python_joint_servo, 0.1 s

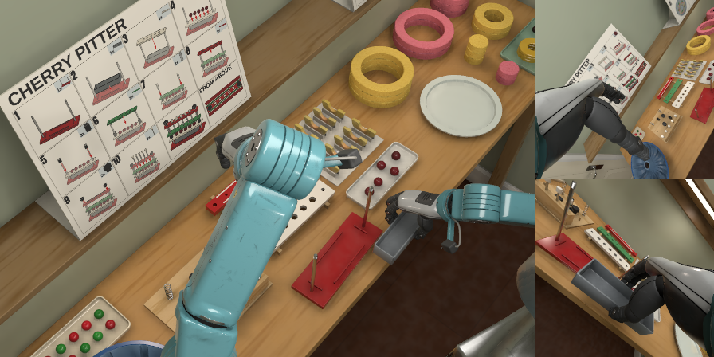R joints 36 33 -56 111 20 -67 41, 462 -96 113, 8 3 -100, 92 37 9, 45, tips 15 16 124, 24 76 125, 7 76 125. L joints 125 54 -61 98 91 -115 44, 389 299 617, 0 0 -100, -100 0 0, 96, tips 15 12 123, 21 -106 124, 4 -106 125. Torso joints 439. Base. Camera -82 532 1383, 51 -28 -82, -48 -88 0
right.servo_j([0.625, 0.571, -0.982, 1.939, 0.341, -1.176, 0.711])
right.gripper.move(0.045)
right.move_thumb(0.015, 0.016, 0.124)
right.move_index(0.024, 0.076, 0.125)
right.move_middle(0.007, 0.076, 0.125)
left.servo_j([2.181, 0.938, -1.069, 1.716, 1.591, -2.012, 0.771])
left.gripper.move(0.096)
left.move_thumb(0.015, 0.012, 0.123)
left.move_index(0.021, -0.106, 0.124)
left.move_middle(0.004, -0.106, 0.125)
torso.move(0.439)
base.move(0.000, 0.000, 0.000)

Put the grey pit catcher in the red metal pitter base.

right.servo_j([0.621, 0.446, -1.037, 1.930, 0.242, -1.253, 0.757])
right.gripper.move(0.030)
right.move_thumb(0.016, 0.037, 0.120)
right.move_index(0.023, 0.065, 0.123)
right.move_middle(0.006, 0.065, 0.122)
left.servo_j([2.181, 0.938, -1.069, 1.716, 1.590, -2.011, 0.771])
